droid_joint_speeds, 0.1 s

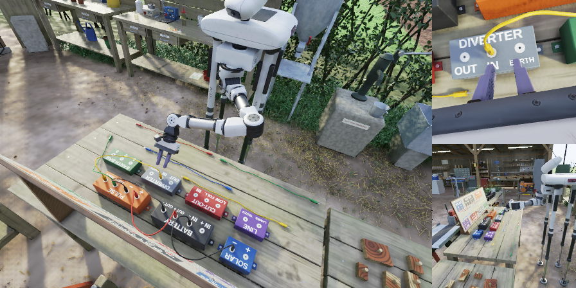R joints -44 91 101 126 -46 -78 -93, 740 -121 85, 61 0 -79, 4 -100 3, 30. Torso joints 666. Base. Camera 1208 311 854, -67 -24 -71, -42 90 9

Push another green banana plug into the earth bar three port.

[0.67, -0.21, -0.52, -0.55, -0.98, -0.41, -0.40, 0.73, 0.006, 0.000, 0.000, 0.00]
